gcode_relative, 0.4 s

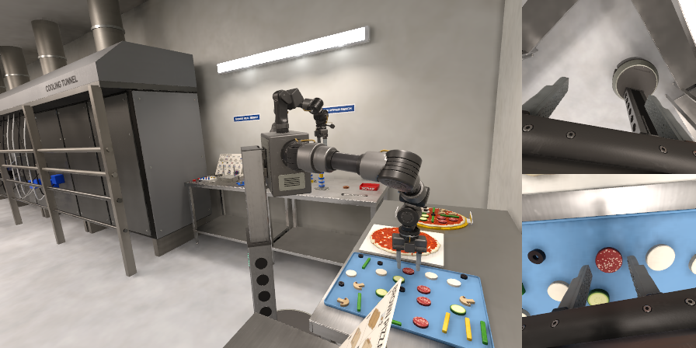R 424 -426 32, 0 0 -100, 87 -50 0, 52. L 378 414 411, 0 0 -100, 0 -100 0, 110. Base. Camera -178 -1303 624, 8 98 -20, 99 -10 -8

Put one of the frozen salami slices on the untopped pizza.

T1 G91 G1 X-0.3 Y-0.1 Z-15.5
